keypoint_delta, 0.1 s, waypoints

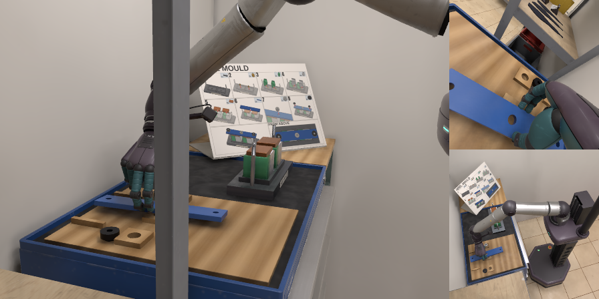R -135 319 812, 0 100 0, -31 0 -95, 38, tips 12 17 124, 23 69 125, 6 70 124, -10 41 57, -22 41 51. Base. Camera 357, 1 25 97, 100 -3 0

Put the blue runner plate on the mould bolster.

R500506488497500483506499510t505524495i499493499m500492498r501500500l500500499 B500500500
